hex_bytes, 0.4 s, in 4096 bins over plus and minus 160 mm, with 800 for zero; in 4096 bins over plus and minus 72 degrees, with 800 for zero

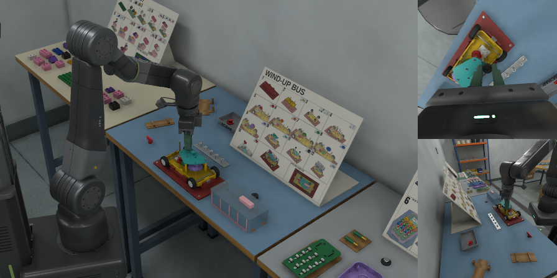R -64 1089 1554, 0 100 0, 8 0 100, 20. Base. Camera 1980, 0 57 82, 100 0 0

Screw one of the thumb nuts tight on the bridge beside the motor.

8087FE8018027FF8B9AD5800800800
